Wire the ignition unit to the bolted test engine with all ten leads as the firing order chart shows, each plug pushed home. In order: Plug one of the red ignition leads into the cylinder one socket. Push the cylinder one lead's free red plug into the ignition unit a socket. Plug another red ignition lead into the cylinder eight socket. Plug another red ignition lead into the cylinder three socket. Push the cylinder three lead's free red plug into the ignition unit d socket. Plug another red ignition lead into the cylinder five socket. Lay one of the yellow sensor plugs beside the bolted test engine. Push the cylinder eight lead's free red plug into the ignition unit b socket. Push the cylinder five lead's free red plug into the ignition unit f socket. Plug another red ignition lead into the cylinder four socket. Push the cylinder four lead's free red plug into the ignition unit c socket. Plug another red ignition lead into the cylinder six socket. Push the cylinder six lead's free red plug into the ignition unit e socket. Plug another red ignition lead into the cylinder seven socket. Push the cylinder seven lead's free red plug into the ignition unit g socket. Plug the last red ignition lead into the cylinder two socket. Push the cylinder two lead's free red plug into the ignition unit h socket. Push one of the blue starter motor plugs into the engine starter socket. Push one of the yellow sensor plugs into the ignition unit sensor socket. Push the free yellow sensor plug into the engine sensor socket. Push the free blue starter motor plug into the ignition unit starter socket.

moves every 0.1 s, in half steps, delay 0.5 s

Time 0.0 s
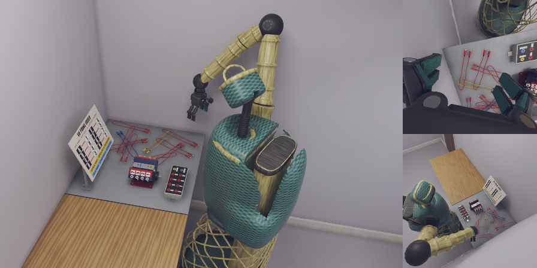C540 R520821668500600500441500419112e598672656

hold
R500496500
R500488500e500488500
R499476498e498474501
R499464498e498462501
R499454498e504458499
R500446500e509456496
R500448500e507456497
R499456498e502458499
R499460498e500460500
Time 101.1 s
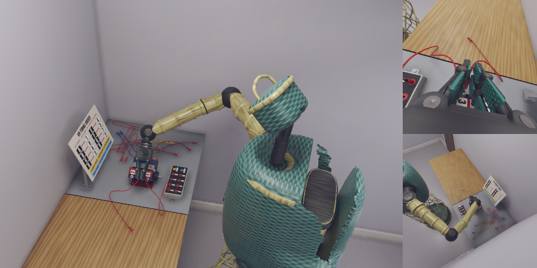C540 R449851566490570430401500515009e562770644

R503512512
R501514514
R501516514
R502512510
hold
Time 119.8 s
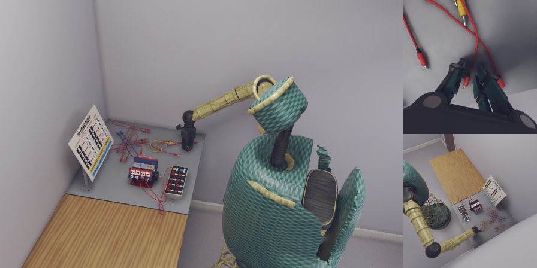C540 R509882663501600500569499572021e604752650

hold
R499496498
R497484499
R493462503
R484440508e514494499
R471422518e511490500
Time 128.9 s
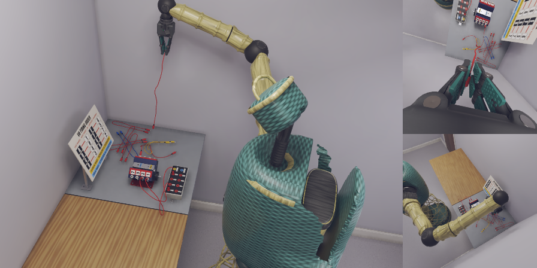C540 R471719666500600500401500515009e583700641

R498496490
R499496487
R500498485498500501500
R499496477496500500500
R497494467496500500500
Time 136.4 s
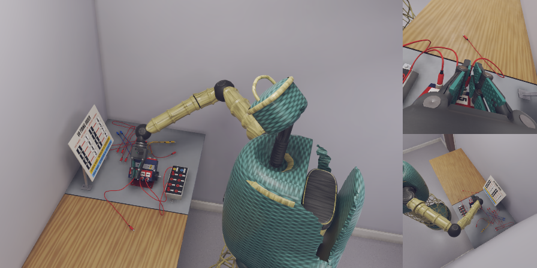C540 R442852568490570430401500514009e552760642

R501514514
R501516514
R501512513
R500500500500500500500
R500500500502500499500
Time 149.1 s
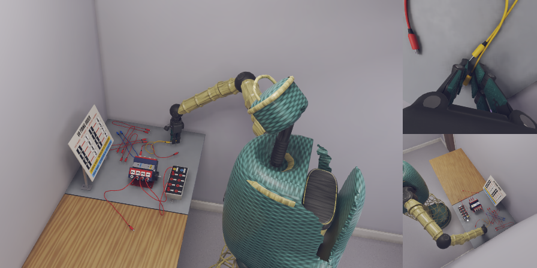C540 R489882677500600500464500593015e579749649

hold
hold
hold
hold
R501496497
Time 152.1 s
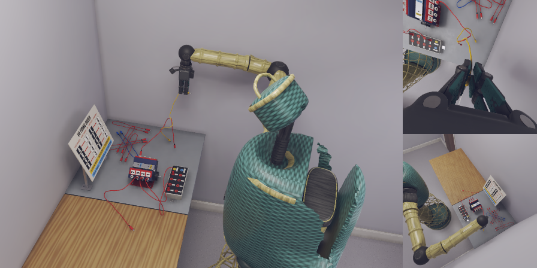C540 R499774667499600500514501599009e617729648

R499484498
hold
hold
R501502504
hold
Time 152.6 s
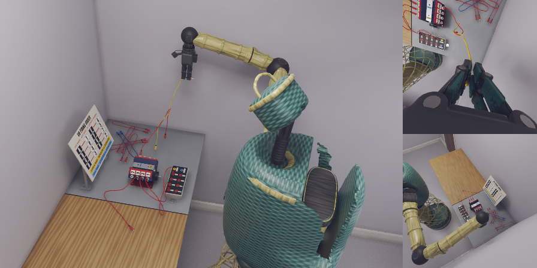C540 R500753667500600500514500599009e615723647

hold
R501502504
R501500502
R499500498
hold
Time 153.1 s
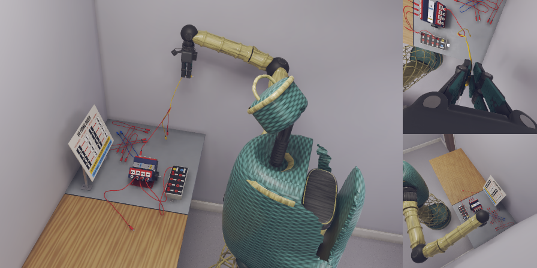C540 R500752666500600500514500599009e616724647

hold
R500496494
hold
hold
hold
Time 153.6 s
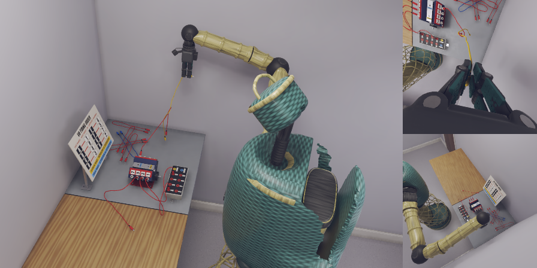C540 R501753668500600500514501599009e616724647

hold
hold
hold
hold
hold
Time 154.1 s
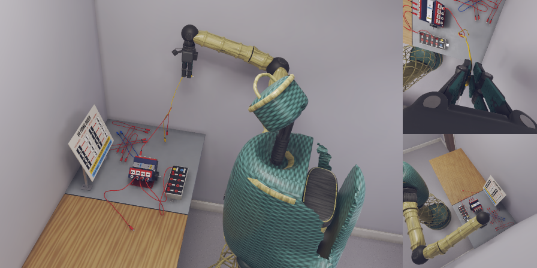C540 R501753668500600500514500599009e615723647

hold
hold
hold
hold
hold
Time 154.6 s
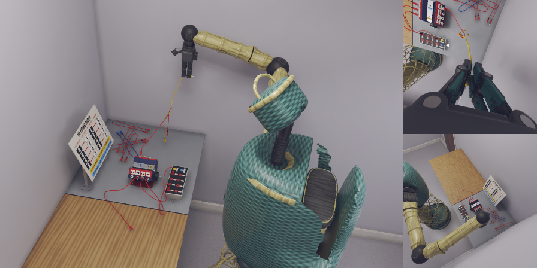C540 R500752667500600500514500599009e616724647

hold
hold
hold
hold
R504488494501500504500
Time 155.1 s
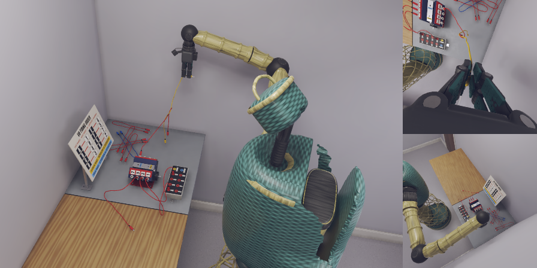C540 R501753668500600500514500599009e616724647

R510476494501500508500
R520460492501500513500
R529446491502500516500
R535440490504500520500
R536436492502500521500
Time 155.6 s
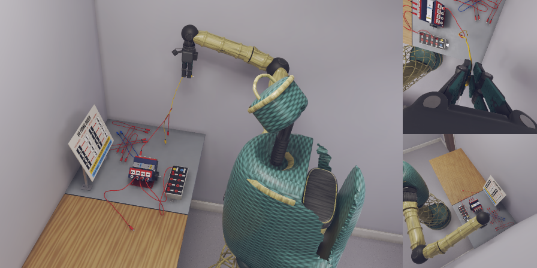C540 R501753668500600500514500599009e616724647

R536436494502500521500
R536436494502500521500
R536436492504500520500
R536436492504500520500
R534438493502500521500
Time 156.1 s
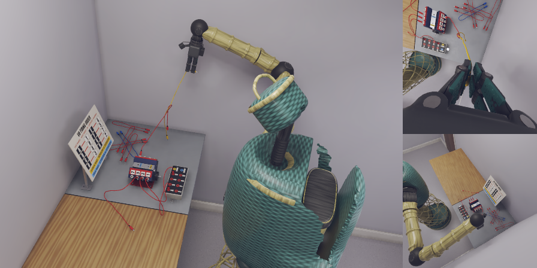C540 R507740666485599502514500599009e626732646

R532442494502500521500
R523456493501500514500
R514472492501500508500
R504486494501500504500
hold
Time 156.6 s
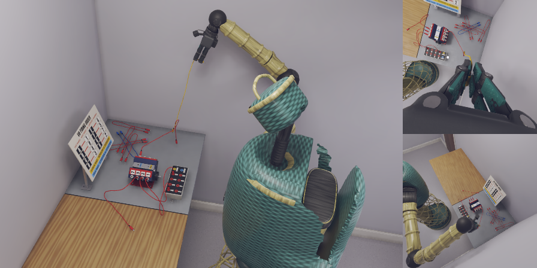C540 R517723665466594505514500599009e634740645

hold
hold
hold
hold
R497496488
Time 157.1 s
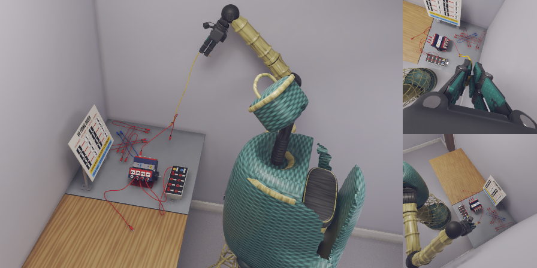C540 R522715665456590506514501599009e636742644

R497496486
R494496485
R495496487
hold
hold
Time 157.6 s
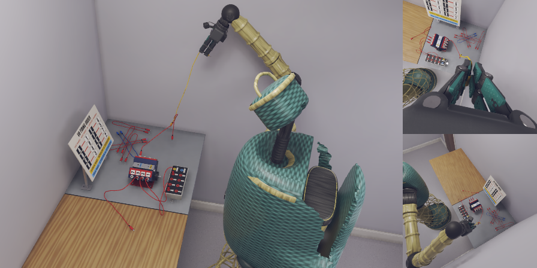C540 R522715665456590506514501599009e635741644

hold
hold
R501492497501500502500
R504482500501500504500
R509468501501500508500
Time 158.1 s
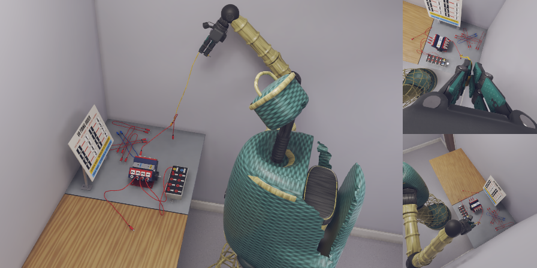C540 R521714663457590506514501599009e635740645

R513456501502500510500
R516448502503500512500
R516444502501500513500
R514444503501500513500
R514444503503500512500
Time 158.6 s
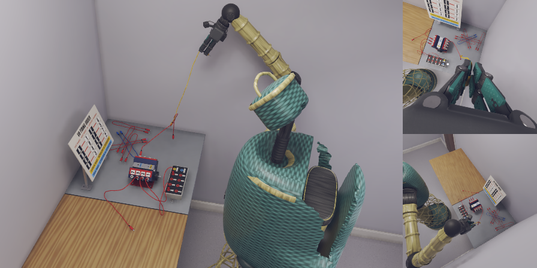C540 R522711663455589506514500599009e635740644

R516446502503500512500
R515450500502500510500
R511462500501500508500
R506474500500500506500
hold
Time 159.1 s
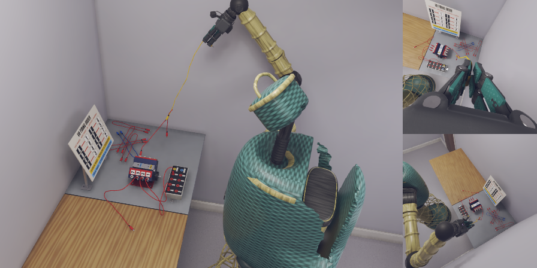C540 R526697664445583507514501599009e635738644

hold
R499500496
hold
hold
hold
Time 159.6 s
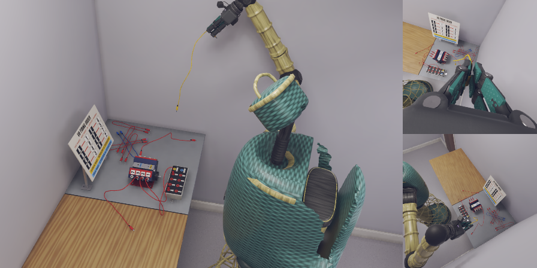C540 R529687665439579508514501599009e635736644

R499500496
R499500498
hold
hold
hold
